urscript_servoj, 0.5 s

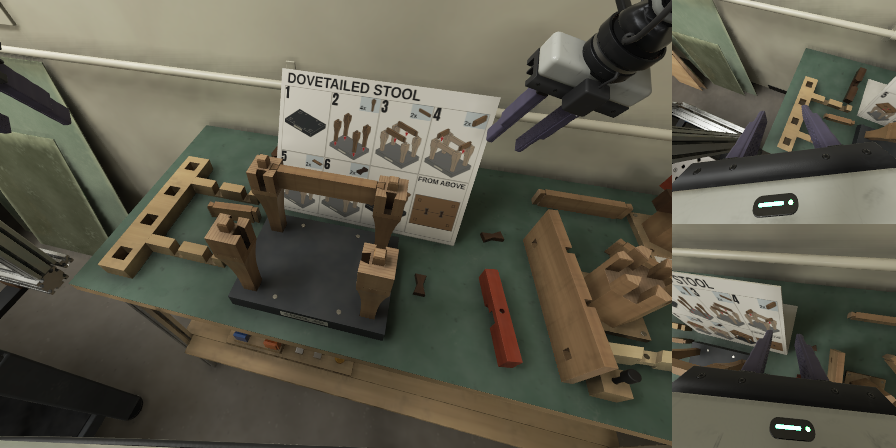R joints 77 51 -60 91 -103 86 48, 589 -275 240, 37 17 -92, -16 -96 -24, 42. L joints 137 79 -123 112 -103 77 50, 512 444 311, 55 17 -82, 30 -96 0, 66. Torso joints 373. Base. Head 2 52. Camera 145 2 555, 62 2 -79, 3 -100 0
servoj([1.3399, 0.8919, -1.0506, 1.5947, -1.8006, 1.5056, 0.8325]) # right
rq_move(171) # right
servoj([2.3998, 1.3726, -2.1421, 1.9619, -1.8038, 1.3387, 0.8803]) # left
rq_move(124) # left
set_torso([0.373])
set_base([0.000, 0.000, 0.0000])
set_head([0.0332, 0.9054])

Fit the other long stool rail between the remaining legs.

servoj([1.2841, 1.0008, -1.0283, 1.5261, -1.9671, 1.4395, 1.2709]) # right
servoj([2.3999, 1.3717, -2.1422, 1.9624, -1.8044, 1.3396, 0.8816]) # left
set_base([0.000, 0.000, -0.0003])
